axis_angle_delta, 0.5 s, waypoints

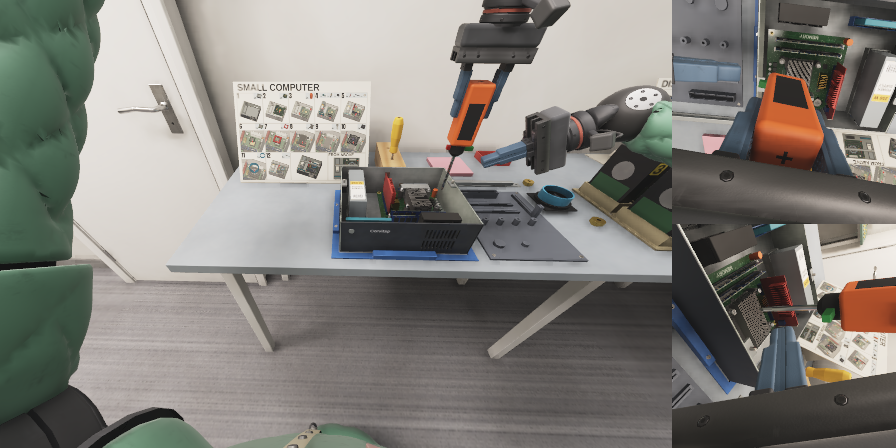R 630 -246 176, 0 89 -47, 0 47 89, 0. L 628 -173 273, 0 0 -100, 1 100 0, 42. Base. Camera 143 6 394, 74 12 -67, 15 -99 -1

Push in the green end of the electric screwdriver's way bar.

right position: 0.0 0.1 0.0; rotation: -0.77 0.59 -0.24 0.6
left position: 0.1 -0.6 -2.6; rotation: -0.78 -0.60 -0.18 0.5; gripper: 3.2
base: 0.1 0.1 0.0
